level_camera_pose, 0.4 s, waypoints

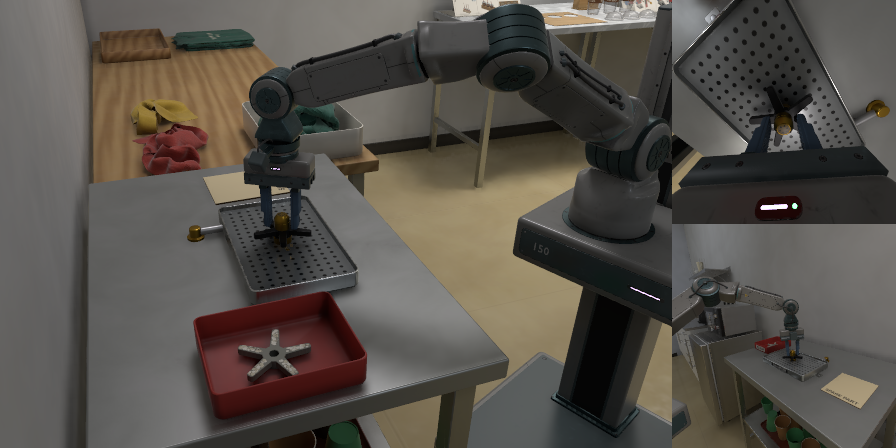R -93 497 927, -1 100 0, -98 -1 19, 37. Camera 561, 0 48 88, 100 0 0
R477624482499600500402499519037

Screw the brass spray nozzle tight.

R477624482500600500425500433037
